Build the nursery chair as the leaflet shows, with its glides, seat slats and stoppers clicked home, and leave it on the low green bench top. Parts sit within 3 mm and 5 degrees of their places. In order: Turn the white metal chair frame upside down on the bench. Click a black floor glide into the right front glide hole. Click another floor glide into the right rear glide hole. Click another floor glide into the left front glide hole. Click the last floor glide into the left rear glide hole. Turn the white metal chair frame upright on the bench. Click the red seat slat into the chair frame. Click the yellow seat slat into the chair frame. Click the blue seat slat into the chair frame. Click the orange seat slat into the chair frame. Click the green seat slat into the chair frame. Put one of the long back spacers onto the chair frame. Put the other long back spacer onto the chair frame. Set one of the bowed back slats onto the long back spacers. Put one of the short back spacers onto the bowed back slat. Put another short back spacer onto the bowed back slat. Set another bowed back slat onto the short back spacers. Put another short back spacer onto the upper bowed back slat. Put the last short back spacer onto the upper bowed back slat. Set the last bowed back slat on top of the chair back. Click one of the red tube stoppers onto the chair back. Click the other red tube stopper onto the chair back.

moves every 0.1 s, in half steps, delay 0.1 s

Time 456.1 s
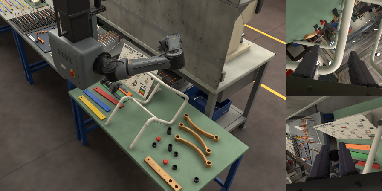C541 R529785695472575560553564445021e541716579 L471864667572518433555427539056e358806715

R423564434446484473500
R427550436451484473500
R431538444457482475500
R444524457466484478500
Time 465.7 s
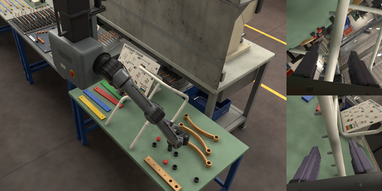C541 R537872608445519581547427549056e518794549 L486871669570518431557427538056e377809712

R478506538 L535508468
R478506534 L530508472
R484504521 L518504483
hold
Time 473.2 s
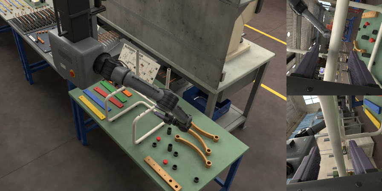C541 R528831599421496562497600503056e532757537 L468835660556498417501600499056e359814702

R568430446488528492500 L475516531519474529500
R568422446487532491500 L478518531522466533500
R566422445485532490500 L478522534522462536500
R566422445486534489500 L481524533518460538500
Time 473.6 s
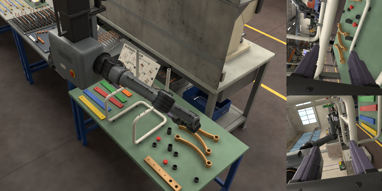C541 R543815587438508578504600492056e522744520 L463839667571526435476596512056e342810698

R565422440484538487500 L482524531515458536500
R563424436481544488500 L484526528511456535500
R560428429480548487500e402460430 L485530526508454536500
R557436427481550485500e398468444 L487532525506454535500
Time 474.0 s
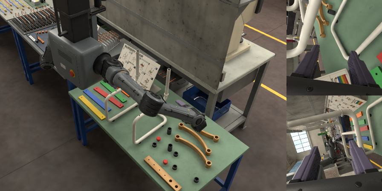C541 R556798573468525591509597476056e503734504 L460845674577552463446584507056e332808691

R556448424481552485500 L487534525503454533500
R556464424483552486500 L488536523500452533500
R554480428484548487500 L489538521497452534500
R545492441489536491500 L489542521493454533500
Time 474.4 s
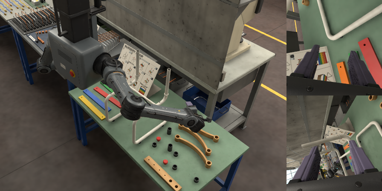C541 R569790556507540591506591460056e484731496 L457853679569571490428568483056e331811680

R534498458493526493500 L487546520491454532500
R519500479495514497500 L485550524490454534500
L480552523489456536500
L477556528488458537500
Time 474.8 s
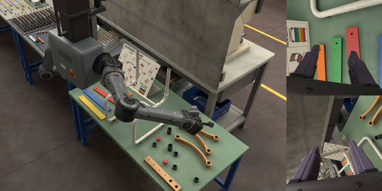C541 R573789550519543588503590456056e480732495 L453864684550587504425545453056e338816671

L472562532487462539500
R500500500 L461568539486468543500
L450572544489474547500
L448572547491486544500
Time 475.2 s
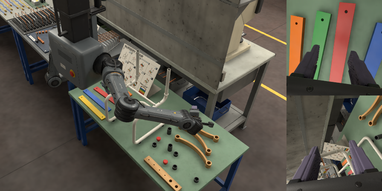C541 R573789550519543588503590456056e480732495 L444879692518598504430515431056e354821657

L450568549493494536500
L468556532496498521500
L487544513499500509500
L496524502
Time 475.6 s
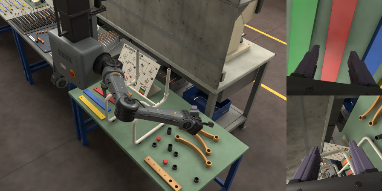C541 R573789550519543588503590456056e481732495 L437892699500600500430500428056e359823661

L497508501
hold
hold
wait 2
L501508498
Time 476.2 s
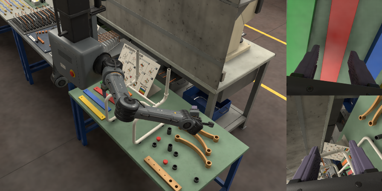C541 R573789550519543588503590456056e481732495 L437893699500600500430500428056e359823662

L503518499
L502520501
L500516500
L498510499
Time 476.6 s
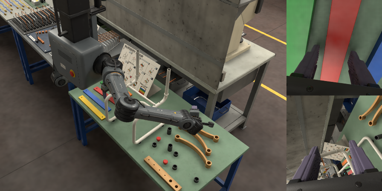C541 R573789550519543588503590456056e481732495 L437896699500600500430500429056e358823665

hold
L500500500
L500500500500500500460
L500500500500500500460
L500500500500500500460
hold
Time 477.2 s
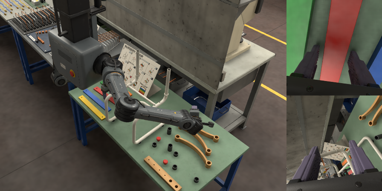C541 R573789550519543588503590456056e481732495 L437897699500600500430500429056e358823665

hold
L500500500500500500460
L500500500500500500490
L500500500500500500490
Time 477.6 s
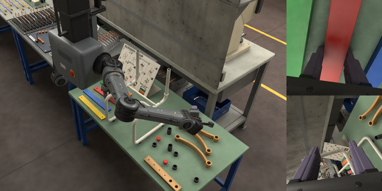C541 R573789550519543588503590456056e481732495 L437897699500600501430500429040e358823665

L500500500500500500490
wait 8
L500476500
L501448503
L506426516504498498500
L510412533509498497500
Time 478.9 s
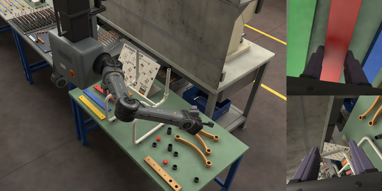C541 R573789550519543588503590456056e481732495 L438887700501600502431502428040e360823659

L511404553516496494500e521502485
L513402565518494490500e525502497
L513402572520494491500
L513402572520496491500
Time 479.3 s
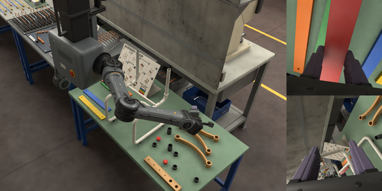C541 R573789550519543588503590456056e481732495 L440865714507599515434516427040e365823657

L512400574521496490500
L508402576521494490500
L505404577523494491500e528504534
L506404580524494489500e528502542
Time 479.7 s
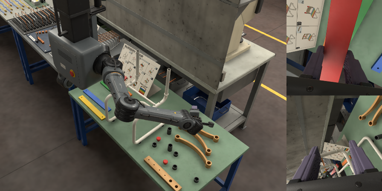C541 R573789550519543588503590456056e481732495 L442844730514594531438532428040e372824662

L502404582524494489500e525500547
L501406584524496489500e526498552
L501408584525496490500e525496557
L501406584525496490500
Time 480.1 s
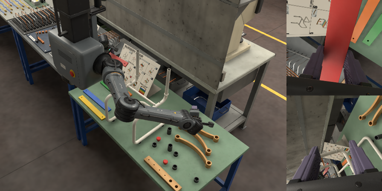C541 R573789550519543588503590456056e481732495 L442823749520586548444550434040e378823673

L500406585524496489500
L499408587524496489500
L499410587525498490500
L497410586525498490500
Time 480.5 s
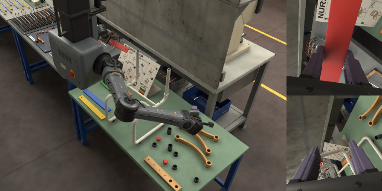C541 R573789550519543588503590456056e481732495 L442802768525574563450565443040e382820688

L500410585523498491500
L500408585523500491500
L502412582521500490500
L503420573520500491500
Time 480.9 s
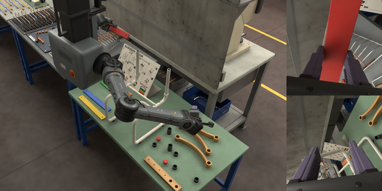C541 R573789550519543588503590456056e481732495 L442783787529560574456577454040e385814703

L502438556515500495500
L502458537509500497500
L501478517
L500494504
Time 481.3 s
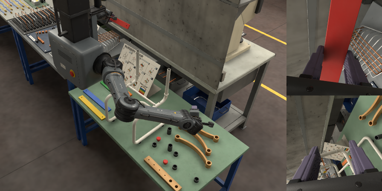C541 R573789550519543588503590456056e481732495 L443773796531554579458582460040e385809711

hold
hold
hold
B499502496
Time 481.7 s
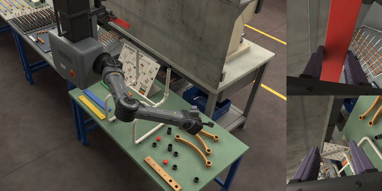C541 R573789550519543588503590456056e481732495 L443773796531554579458582460040e385809711

B497505488
B494508479
B491511470
B489515463
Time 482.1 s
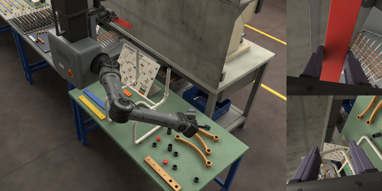C541 R567789543523543587501590456056e474732493 L448773795534554577456582462040e386809713

B487518455
B485521448
L500498500501500498500 B483524442
B482526436
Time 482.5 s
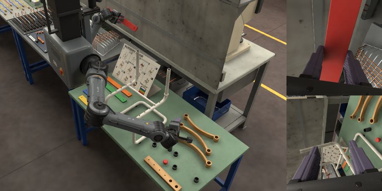C541 R541789520538543582494590456056e438732486 L467773788547553570451582470040e391809718

B480528431
B479529427
B479531424
B479532421
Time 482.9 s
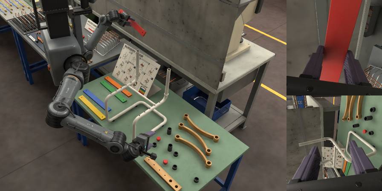C541 R501789496555543572484590459056e394732486 L488773774561553558446582482040e399809723

L499498502 B478533420
B477533419
B478533420
B478532421
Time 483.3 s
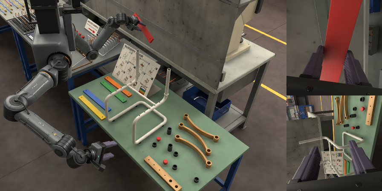C541 R452789482571543556474590464056e345732498 L508773754574553541443582496040e410809726

B479531424
B479530426
B480528430
B482526435
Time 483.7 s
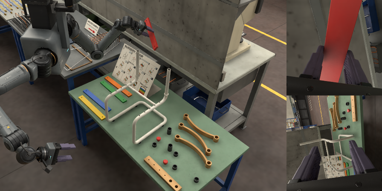C541 R405789479582543538467590471056e305732519 L522773731581553523444582509040e419809727

B484524441
R503500499 B485522447
B487518455
B489515462
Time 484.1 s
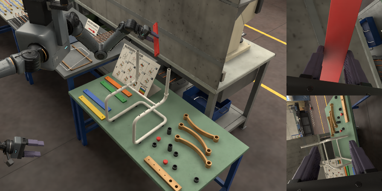C541 R371790484587543524462590477056e279732540 L528773714584553509446582518040e427809726

B491512469
B493509478
B496505487
B498502495
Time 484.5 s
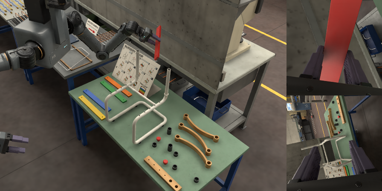C541 R357790488589543518461590479056e269732551 L530773706585553503447582522040e430809726

hold
hold
hold
hold
L505490474507508497500
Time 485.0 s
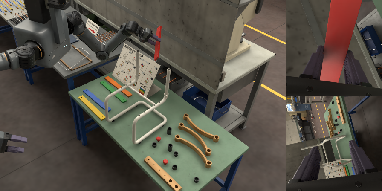C541 R357789488589543518461590479056e269732551 L530773706585553503448582522040e430809725

L510482447516518494500
L513472420525530490500
L516468398531538489500
L514468383535542487500
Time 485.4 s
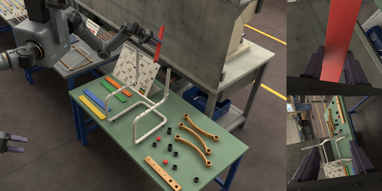C541 R357790488589543518461590479056e269732551 L532768692587549496458580542040e436805726

L510472381537544483500
L505478382538544482500e544454516
L499484380538544482500e546448518
L493490381538546482500e542448513
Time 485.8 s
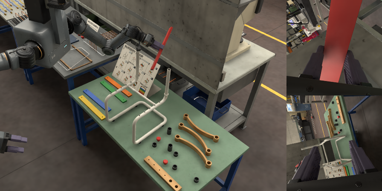C541 R357790488589543518461590479056e269732551 L534763666589541480486566573040e446794729

L488498383539546480500e537450509
L483504387537544479500e533454507
L478510391537544479500e531456501
L471514393538544477500
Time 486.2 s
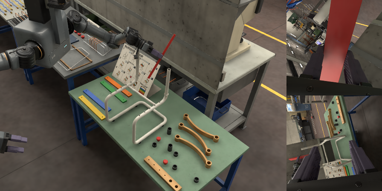C541 R357790488589543518461590479056e269732551 L531763640585536462522541589040e453784730

L469516397537544476500
L465520399537542476500
L460524403535542475500
L457528408535544475500e516472479
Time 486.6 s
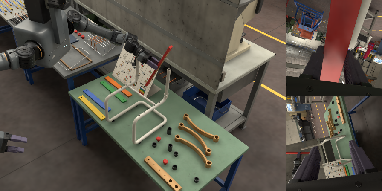C541 R357790488589543518461590479056e269732551 L524767618577535446555508583040e458777726

L454532413536544473500e515472476
L450532418534544472500e513476473
L449536424532542473500e510480473
L449536431533542471500
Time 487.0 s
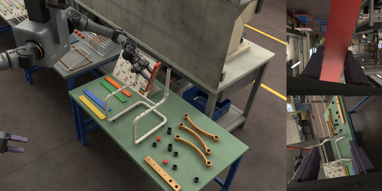C541 R357790488589543518461590479056e269732551 L514774599564537433577475559040e461771720

L447538435531544470500
L448540440531544470500
L446540447529542469500
L447540454529542469500
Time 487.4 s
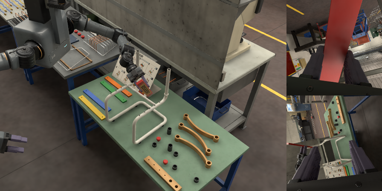C541 R357790488589543518461590479056e269732551 L502783585549541423581445522040e462768714

L448540459529544469500
L451540466528544468500
L449538472527544470500e506472475
L450538478527544470500e507468478
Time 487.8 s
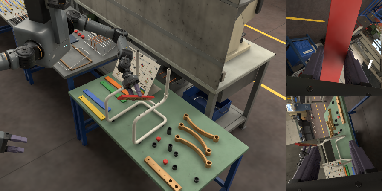C541 R357790488589543518461590479056e269732551 L491792577534549419565426483040e463763708

L454536482527544470500
L457536489527546470500
L458536495526546471500
L460534500526546471500
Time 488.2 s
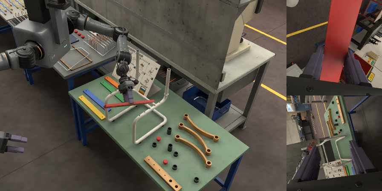C541 R357789488589543518461590479056e269732551 L480801573518559421534421449040e464756703

L461532506527548472500
L465532513528548475500
L471534519528546475500
L474532526530546476500
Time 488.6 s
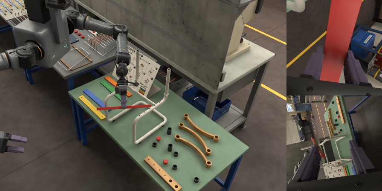C541 R357789488589543518461590479056e269732551 L472808575504572431496431428040e464749697

L478532534531546477500
L486530541535544479500
L491530551538544482500e488448459
L500528562541542484500
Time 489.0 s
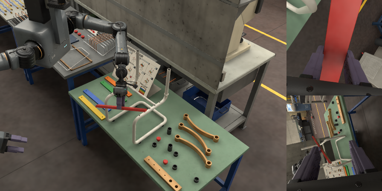C541 R357790488589543518461590479056e269732551 L468816583497587451458454422040e462739689

L509526570545538486500
L518524578546532487500
L524518582545526489500
L522510569536518492500
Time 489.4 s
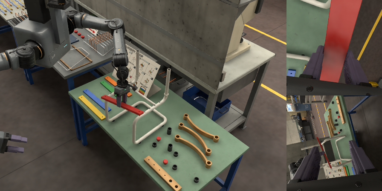C541 R357789488589543518461590479056e269732551 L471821600497599484433486427040e458731679

L519506548526512493500
L512504526514506497500
hold
hold
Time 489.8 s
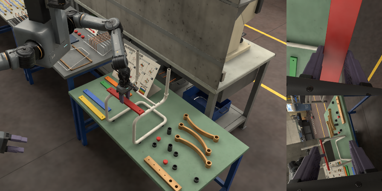C541 R357789488589543518461590479056e269732551 L474823609500600500427500431040e456729676

hold
L498510499501500498500
L497522501
L497524501
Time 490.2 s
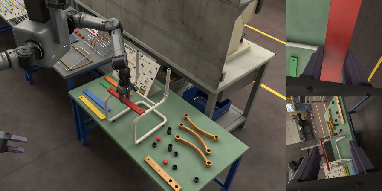C541 R357790488589543518461590479056e269732551 L474824609500600500427500431040e456730675

L500520500
L502520501
L500520500
L500520500
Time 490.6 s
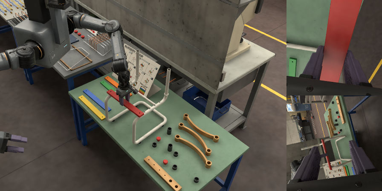C541 R357789488589543518461590479056e269732551 L473829609500600500427500431040e456733675

L500518500
hold
hold
hold
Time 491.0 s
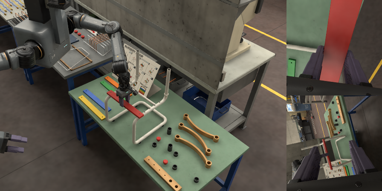C541 R357790488589543518461590479056e269732551 L473830608500600500427500431040e455734675

L500504500
L500496500
L500494500
hold
hold
L498494499500500500515
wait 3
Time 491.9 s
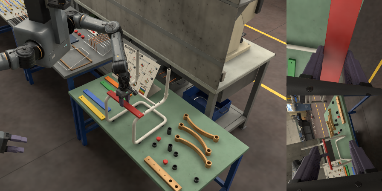C541 R357789488589543518461590479056e269732551 L473830609500600500427500431042e455734675

hold
hold
hold
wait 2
L502478501
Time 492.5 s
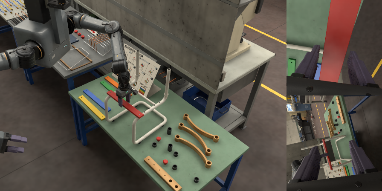C541 R357789488589543518461590479056e269732551 L473830608500600500427500431055e455733675

L499454502499496502500
L487442501492486502500
L471442500483474501500
L458446502476462504500
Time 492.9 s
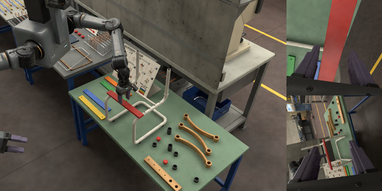C541 R357789488589543518461590479056e269732551 L471820608499600495433496426055e459728683

L453452503474454507500e529492581
L449460505476452511500
L449468510477450514500
L448480514479448515500
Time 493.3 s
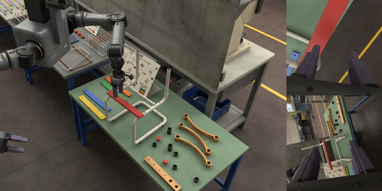C541 R357789488589543518461590479056e269732551 L460810609499597477463478410055e465728700

L449486517482448517500
L449496520484448521500
L450506525488448523500
L452516531492448523500
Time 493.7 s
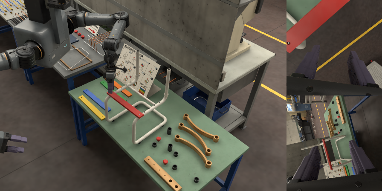C541 R357789488589543518461590479056e269732551 L449807614499593463504463407055e467735711

L453524532494446525500
L454532535495446526500e500536533
L455538537498448525500e499530528
L455546540501448524500e498538525
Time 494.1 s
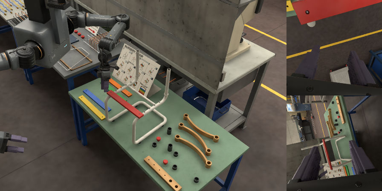C541 R357789488589543518461590479056e269732551 L439813621498591458548464420055e467743719

L459552542504448524500
L460560543506446523500
L461566546509446523500
L461570549509448523500
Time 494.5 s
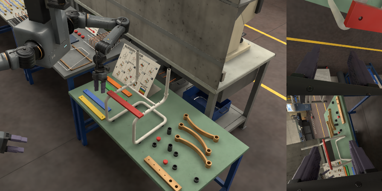C541 R357789488589543518461590479056e269732551 L430826631498592460581478446055e466754722

L463574550510446521500
L465578551514446519500
L465582551515446517500e486548500
L468586553516446515500e483550504
